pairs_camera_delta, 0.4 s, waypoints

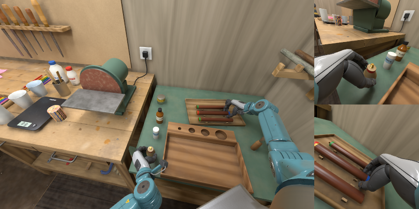R 433 52 776, -21 60 77, 2 -79 62, 30, tips 15 24 125, 21 69 126, 4 70 125. L -36 225 590, 38 4 92, 86 36 -37, 36, tips 15 -19 125, 21 -69 126, 4 -70 125. Base. Head -22 44. Camera 600, 0 -72 -69

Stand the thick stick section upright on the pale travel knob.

R: position x=+0 y=+2 z=+1 rotation rx=-0.1 ry=+0.0 rz=+0.0 grip=+1 thumb thumb_x=+0 thumb_y=-1 thumb_z=+0 index index_x=+0 index_y=+0 index_z=+0 middle middle_x=+0 middle_y=+0 middle_z=+0 | L: position x=+0 y=+0 z=+0 rotation rx=+0.0 ry=+0.0 rz=+0.0 grip=-17 thumb thumb_x=+2 thumb_y=-30 thumb_z=-9 index index_x=-1 index_y=+20 index_z=-6 middle middle_x=+0 middle_y=+10 middle_z=-3 | base forward=+0 left=+0 turn_left=+0.0
